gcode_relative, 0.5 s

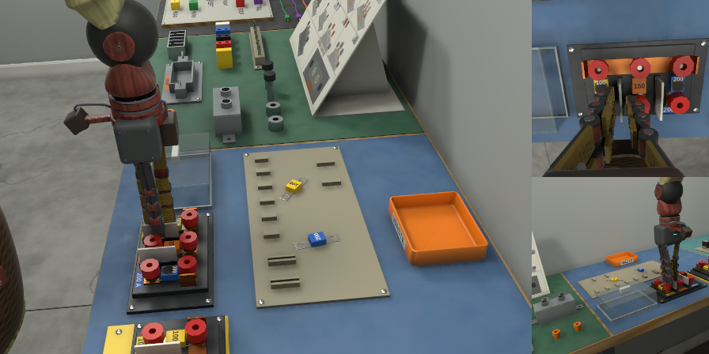R 423 106 63, 0 0 -100, 22 -97 0, 14. Camera 696 -511 583, -15 81 -57, 99 15 -4

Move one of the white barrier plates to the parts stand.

G91 G1 X0.0 Y0.0 Z0.0 A0.0 B0.0 C0.0 S0.2
